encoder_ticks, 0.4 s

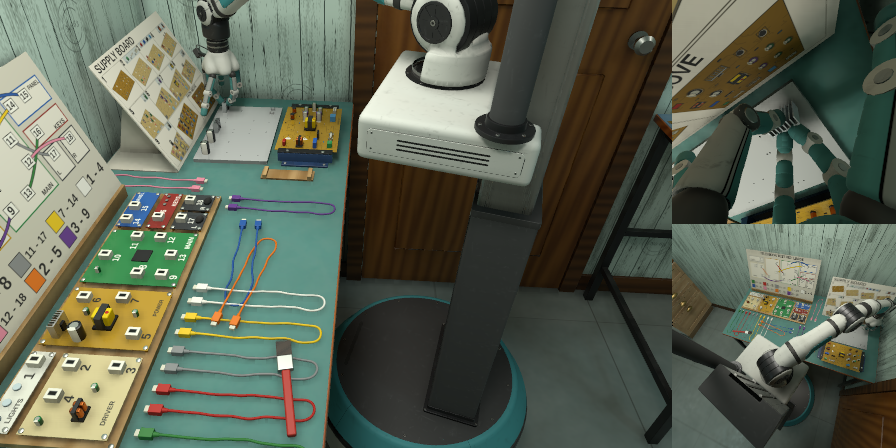R joints 24 76 46 0 58 140, 716 -290 824, 0 0 -100, -96 -28 0, 9, tips 0 -11 146, 106 -35 135, 7 11 146, -7 11 146, -107 -35 134. Torso joints 742. Base. Camera -31 914 1461, 24 -74 -62, -95 -32 1
2321,2909,2575,2051,2708,3639,9,0,-11,146,106,-35,135,7,11,146,-7,11,146,-107,-35,134,742,0,0,2048

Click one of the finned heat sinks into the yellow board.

2320,2819,2682,2043,2695,3644,0,0,10,131,96,-31,142,-4,-5,133,3,-6,134,-98,-32,141,742,0,0,2048
